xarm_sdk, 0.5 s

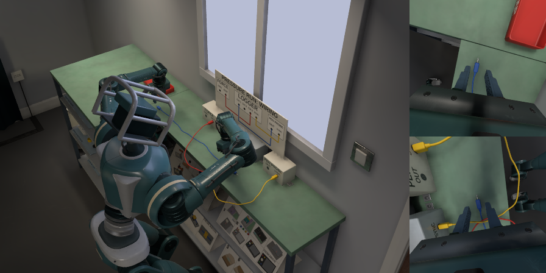R 476 6 64, 1 -27 -96, -100 -3 0, 34. L 450 630 64, 0 25 -97, 100 3 1, 34. Base. Camera -383 -1109 1371, 42 65 -64, 83 -56 -3
right.set_servo_cartesian([475.6, 5.8, 64.4, -179.8, -15.6, -88.2])
right.set_gripper_position(261)
left.set_servo_cartesian([449.9, 630.0, 64.2, 179.5, -14.7, 92.0])
left.set_gripper_position(261)
base.move(0.0, 0.0, 0.0)

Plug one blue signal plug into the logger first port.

right.set_servo_cartesian([475.7, 6.4, 14.8, -180.1, -15.2, -87.4])
left.set_servo_cartesian([448.0, 630.9, 14.0, 179.6, -14.7, 92.4])
base.move(-0.2, 0.0, 0.0)
